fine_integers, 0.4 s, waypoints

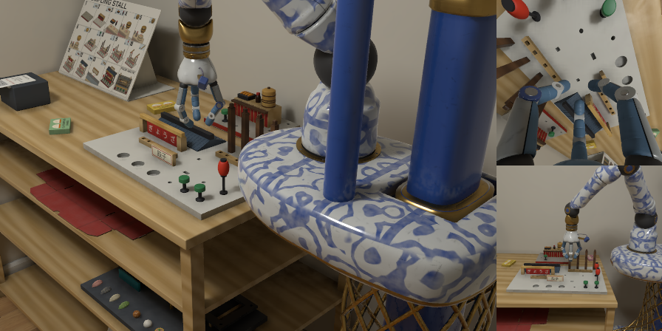R 446 22 136, 0 -1 -100, 88 47 0, 33, tips 0 -25 147, 21 12 147, -21 12 147. Base. Camera -579 870 647, 64 -63 -43, -70 -72 1
44650,2225,13585,16076,26898,-107,3290,0,-2463,14666,2122,1209,14692,-2099,1226,14690,0,0,0

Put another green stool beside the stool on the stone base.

37259,12483,8387,16117,26973,-85,3317,0,-2513,14691,2128,1219,14688,-2118,1246,14696,2,1,0
